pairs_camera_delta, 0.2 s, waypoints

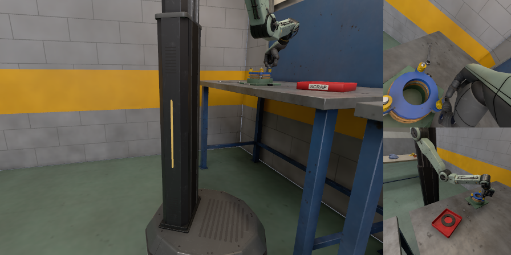R 508 -384 1375, -1 97 26, -27 -25 93, 4, tips 22 39 128, 24 70 130, 8 54 76, -14 51 68. Base. Camera 942, 1 -97 -26

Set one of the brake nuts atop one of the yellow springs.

position x=-1 y=+2 z=+0 rotation rx=+0.0 ry=+2.4 rz=+0.6 grip=-4 thumb thumb_x=+1 thumb_y=+7 thumb_z=-2 index index_x=+1 index_y=-7 index_z=-4 middle middle_x=+0 middle_y=+0 middle_z=-1 ring ring_x=+0 ring_y=+1 ring_z=+0 | base forward=+0 left=+0 turn_left=+0.0
